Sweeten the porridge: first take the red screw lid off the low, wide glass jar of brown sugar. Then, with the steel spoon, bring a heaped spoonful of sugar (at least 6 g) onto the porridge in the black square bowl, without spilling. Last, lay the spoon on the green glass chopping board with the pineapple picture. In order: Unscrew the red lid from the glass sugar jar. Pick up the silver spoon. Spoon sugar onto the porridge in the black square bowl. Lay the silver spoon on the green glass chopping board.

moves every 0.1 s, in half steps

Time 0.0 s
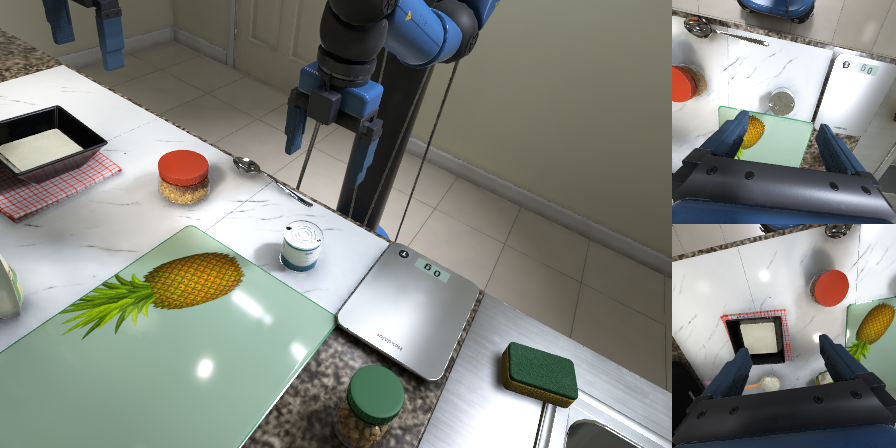C541 R425582415500600500586500449094e464542482 L515590381500600500586500449094e559557442

hold
R504502500500506500500 L496502504498496504500
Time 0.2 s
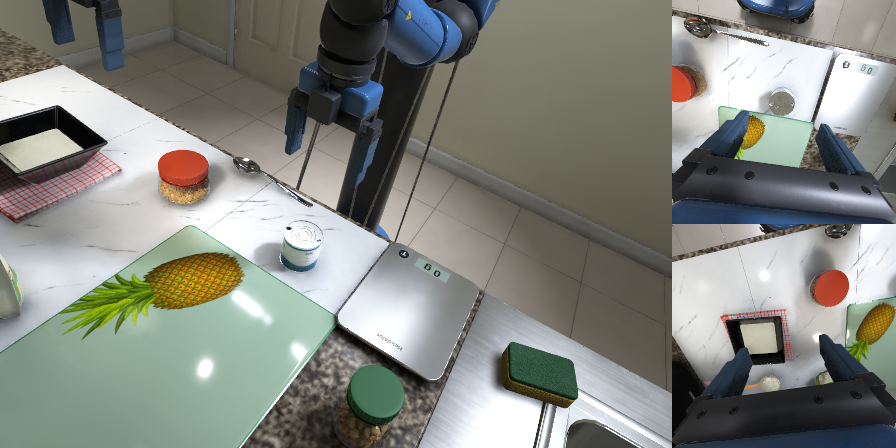C541 R425582415500600500586500449094e464542482 L515590381500600500586500450094e559557442

R508504499500514500500 L489504507495488512500
R518510499500528500500 L483510515499476516500
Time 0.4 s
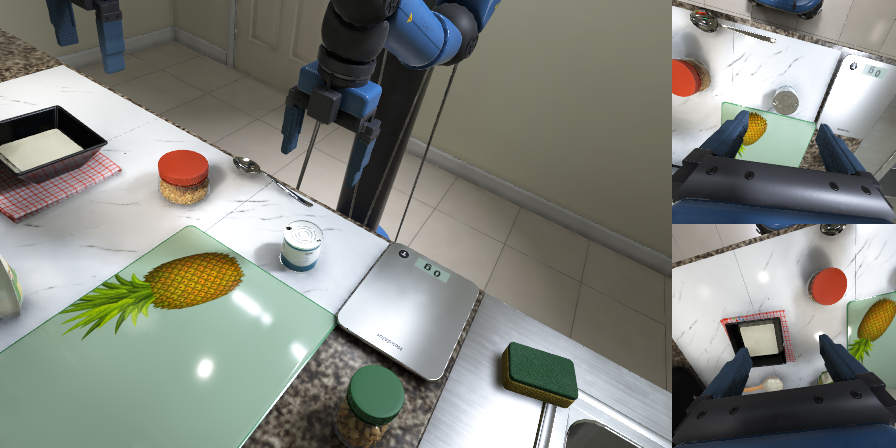C541 R426582414500600500582500443094e465542482 L513591382495600498589504455094e560558444

R526518498500542500500 L474518524507464521500
R532524496500554500500 L468524532510454525500
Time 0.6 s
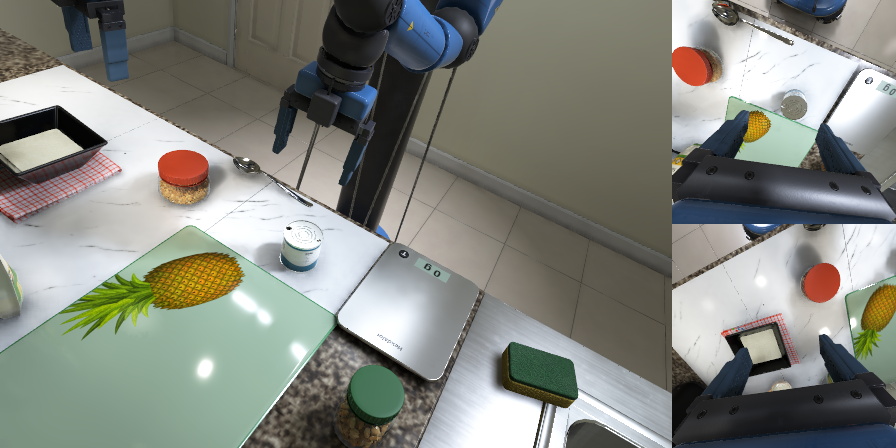C541 R429585414500600500570500429094e466544482 L510594385487599500594513470094e562560446

R536526497500562500500 L464524531510448529500
R538528497500564500500 L462526533512448533500
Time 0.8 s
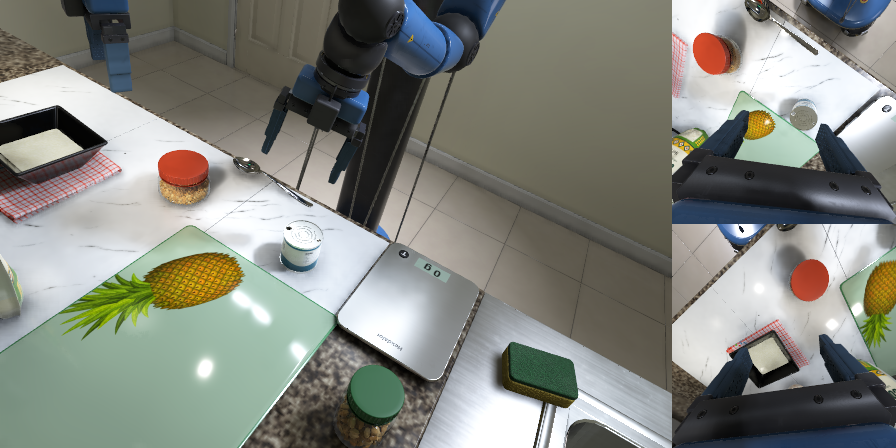C541 R433588414500600500551500414094e469546483 L506596388476597500596524490094e564563449

R536528497500564500500 L464528533514450533500
R536528497500564500500 L465528534518450533500
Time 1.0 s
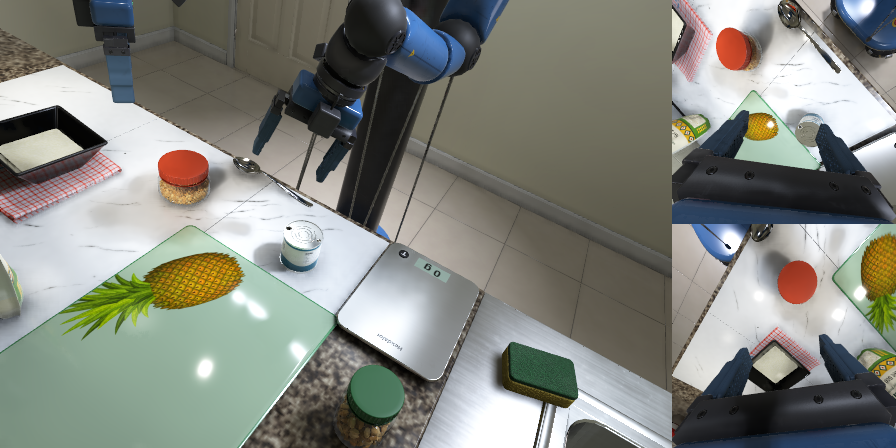C541 R437591413500600500529500404094e471548483 L502600392464593499593536510094e567567453

R536530497500564500500 L465528534520450533500
R534530496498564500500 L466530532524452532500
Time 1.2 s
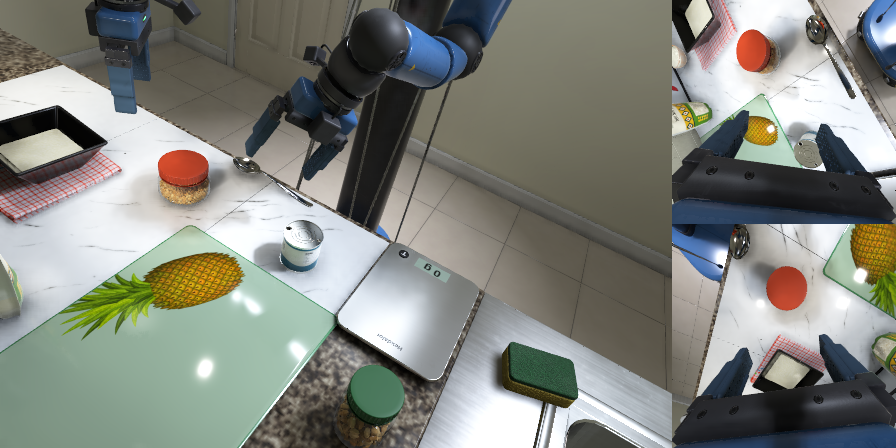C541 R441595413500600500505500400094e473550484 L498603396452588499584546530094e571570458

R534532496500564500500 L466530532526454532500
R532532496500564500500 L468530530528456532500
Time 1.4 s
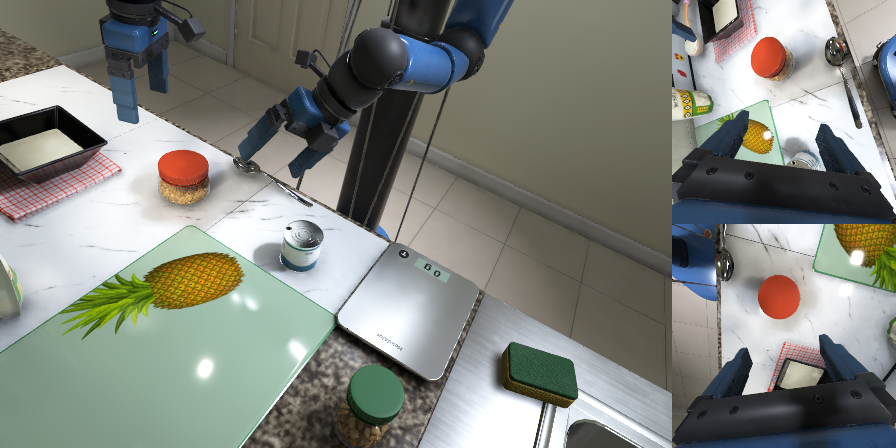C541 R445598412500600500480500402094e475551485 L494606399443582498571551549094e574572462

R532534496500564500500 L468530530532458534500
R532534496500566500500 L468530528534460535500
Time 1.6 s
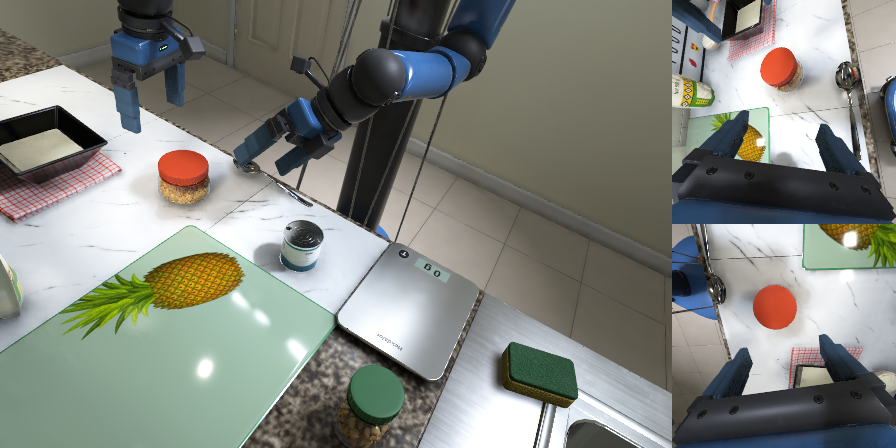C541 R449602412500600500457500410094e477553485 L490610402433574498555552565094e577574466

R532534496498566500500 L468530528536462533500
R530534496498564500500 L468532528540464533500
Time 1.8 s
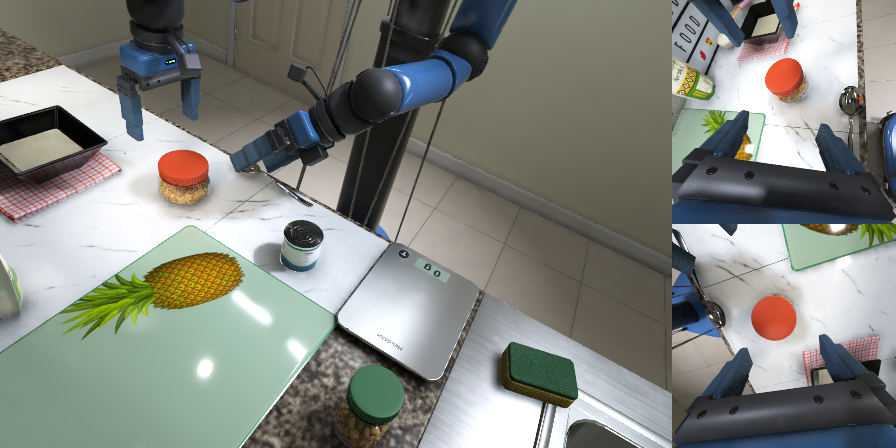C541 R452606411500600500436500423094e479554486 L487613405424565498538547579094e579575470

R528536498500564500500 L468534526542466533500
R526534498500562500500 L468534522542470533500
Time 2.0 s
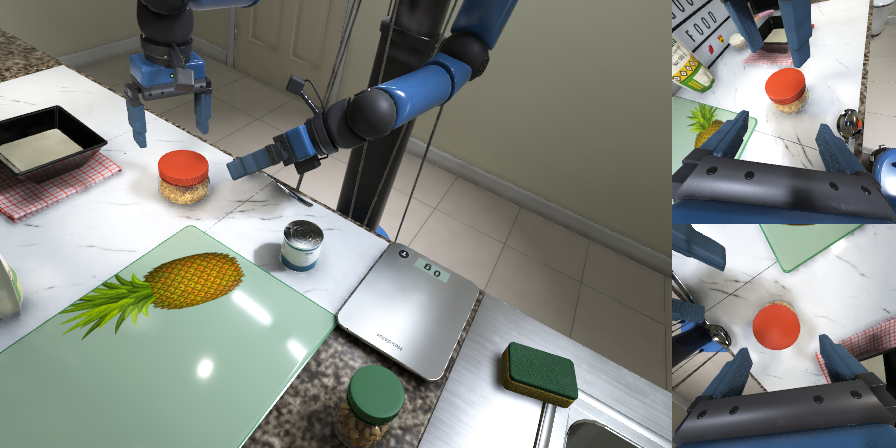C541 R455610411500600500419500441094e481555486 L483617408417556498522537590094e580576472

R524532498500556500500 L470534520544472533500
R518526497500544500500 L471532516544476533500
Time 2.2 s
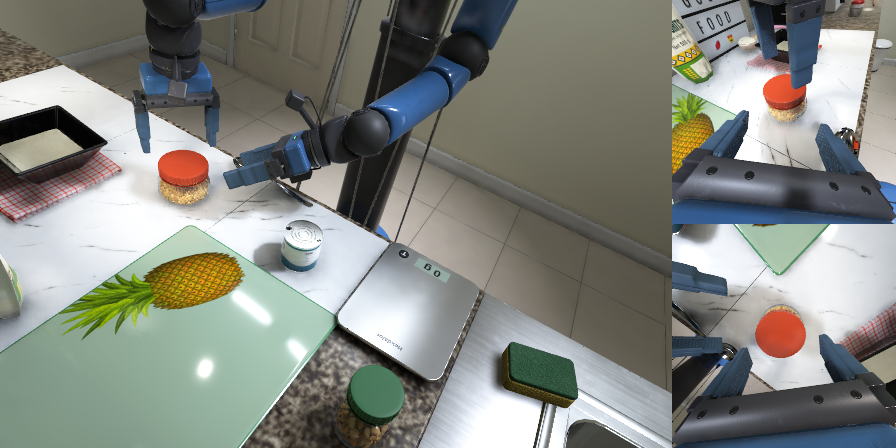C541 R457613411500600500411500455094e482555487 L481620409412548497512527596094e581576473

R512518499500530500500 L473532512542480531500
R506510500500516500500 L479526507534484525500
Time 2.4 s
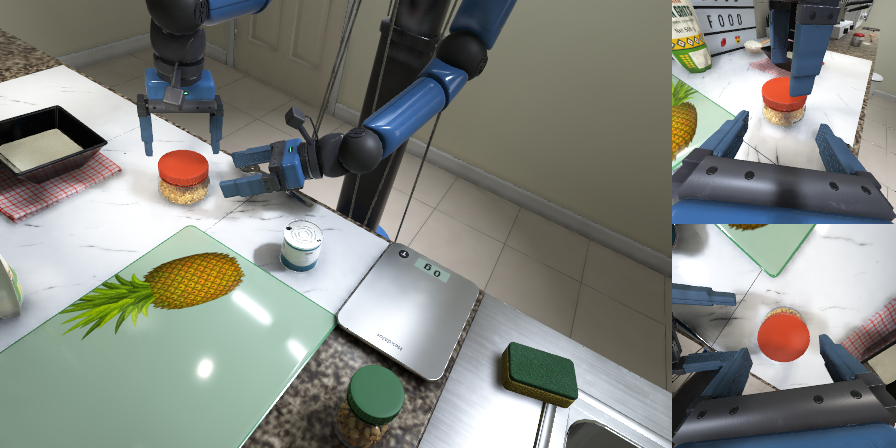C541 R459615411500600500406500467094e483555487 L477625411407536497500508600094e579575471

R504504500500508500500 L486516505523488516500
L492506501511494509500
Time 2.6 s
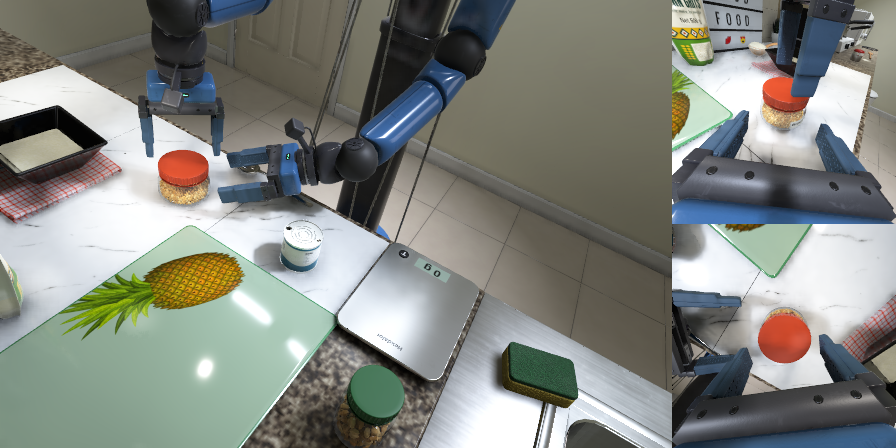C541 R459615410500600500405500469094e483556487 L476626411405531496496501600094e578575470

L498502502
hold
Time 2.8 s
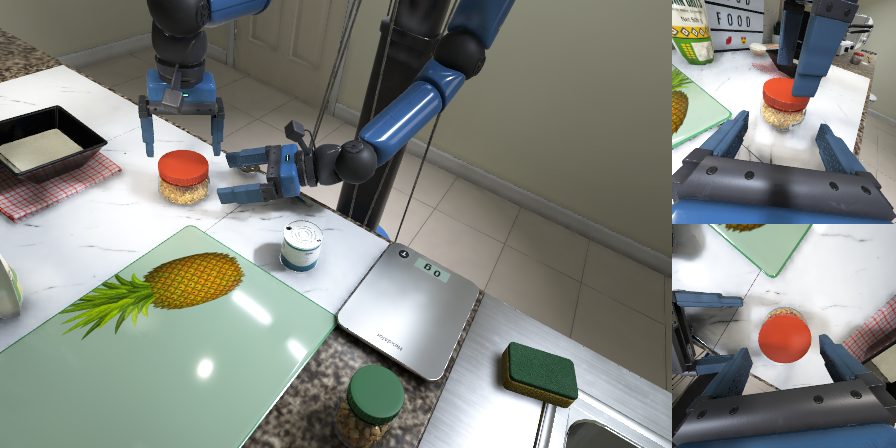C541 R459615411500600500405500469094e483556487 L476626411405530496496500600094e578575470

L500500502500500500500
hold
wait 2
